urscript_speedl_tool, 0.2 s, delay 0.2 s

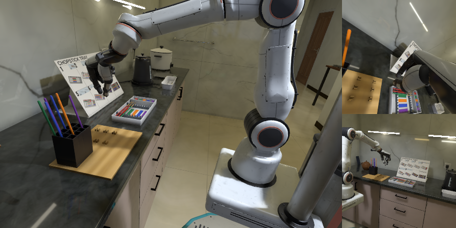R -254 264 749, -2 97 23, -86 -14 50, 0, tips 21 52 177, 23 82 178, 9 62 105, -14 57 93, -31 56 84. Base. Camera 1309, 4 42 91, 100 -9 0

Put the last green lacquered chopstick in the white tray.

speedl(in_tool([0.222, -0.102, -0.128, 0.03, 0.77, 0.72]), a=5)
rq_move(255)
set_thumb([0.000, 0.000, 0.000])
set_index([0.000, 0.000, 0.000])
set_middle([0.000, 0.000, 0.000])
set_ring([0.000, 0.000, 0.000])
set_little([0.000, 0.000, 0.000])
set_base([0.000, 0.000, 0.00])
